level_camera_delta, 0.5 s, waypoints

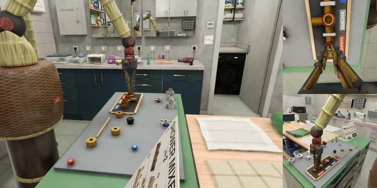R -73 341 1113, 1 100 0, -99 1 14, 15. Base. Camera 1307, -1 33 94, 100 2 0

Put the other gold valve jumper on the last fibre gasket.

R501490497500500500511 B500500500
